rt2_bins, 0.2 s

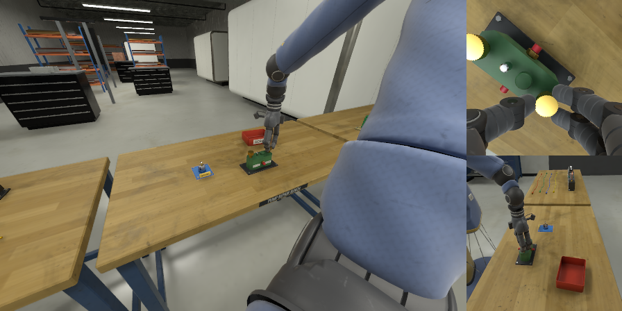R 469 -699 102, 0 -1 -100, 27 -96 1, 17, tips 0 -20 176, 15 19 178, -15 19 178. Camera 115 -73 476, 59 -62 -52, -73 -69 0

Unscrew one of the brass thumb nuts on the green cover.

0 128 128 129 128 128 108 222 128 124 129 128 132 129 128 132 129
